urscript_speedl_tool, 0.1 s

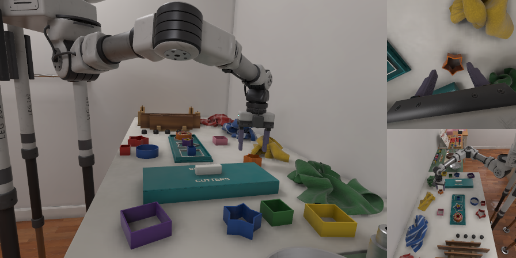R 209 210 724, 0 100 1, 100 0 -5, 69. Base. Camera 272, 1 21 98, 100 -4 0

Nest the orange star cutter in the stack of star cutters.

speedl(in_tool([0.000, 0.000, 0.000, 0.00, 0.00, 0.00]), a=5)
rq_move(94)
set_base([0.000, 0.000, 0.00])
